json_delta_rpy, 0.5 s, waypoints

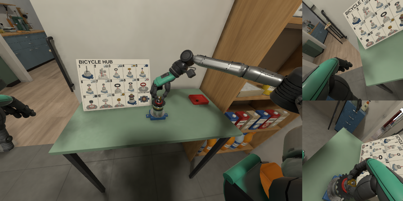R 505 -268 142, -1 0 -100, 35 94 -1, 14, tips 16 32 124, 23 57 124, 7 67 126, -10 41 57, -22 41 52. L 449 213 195, 0 0 -100, -100 0 0, 96, tips 15 12 123, 21 -106 124, 4 -106 125, -13 -107 122, -28 -104 102. Base. Camera 141 -37 447, 71 -36 -61, -41 -91 6

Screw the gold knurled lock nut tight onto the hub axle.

{"right": {"position": {"x": 4.4, "y": -1.7, "z": -1.7}, "rotation": {"roll": -0.4, "pitch": -1.0, "yaw": -56.2}, "grip": 0.00, "thumb": {"thumb_x": 2.3, "thumb_y": 25.3, "thumb_z": -9.5}, "index": {"index_x": -1.8, "index_y": -11.7, "index_z": -3.6}, "middle": {"middle_x": -1.6, "middle_y": -19.4, "middle_z": -7.3}, "ring": {"ring_x": 0.0, "ring_y": 1.5, "ring_z": -1.5}, "little": {"little_x": 0.3, "little_y": 0.3, "little_z": -0.4}}, "left": {"position": {"x": 2.0, "y": -0.4, "z": -0.5}, "rotation": {"roll": 0.1, "pitch": 0.0, "yaw": 0.0}}, "base": {"forward": 0.4, "left": 0.3, "turn_left": 0.1}}
